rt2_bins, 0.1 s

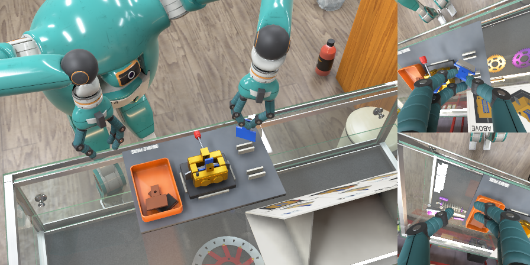R 416 -173 148, 12 -4 -99, -7 100 -5, 36, tips 0 -27 146, 12 26 147, -12 26 146. L 544 155 144, 3 -19 -98, 59 79 -13, 2, tips 0 10 144, 12 -19 147, -12 0 141. Camera 1065 -325 1054, -50 32 -81, 55 83 -1

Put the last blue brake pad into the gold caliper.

0 128 128 128 128 128 128 181 128 128 128 128 128 128 128 128 128 128 125 132 130 128 101 255 128 128 128 128 128 128 128 128 128
